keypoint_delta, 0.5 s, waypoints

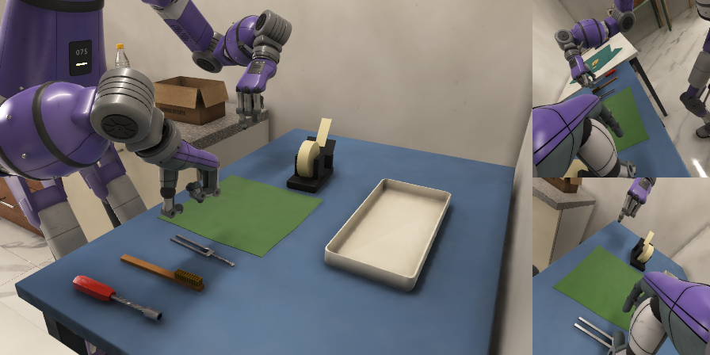R -121 319 573, 0 100 0, 59 0 81, 19, tips 17 23 107, 17 70 108, 6 43 74, -10 40 66. L -39 273 921, 0 100 0, 38 0 92, 24, tips 15 -19 124, 15 -74 125, 6 -44 74, -10 -40 66. Base. Camera 396, 0 42 91, 100 0 0

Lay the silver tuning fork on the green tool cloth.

R501560499503499503498499496t500501500i500501500m500500500r500500500 L500552500499499496502499504t500500500i500500500m500500500r500500500 B500500500
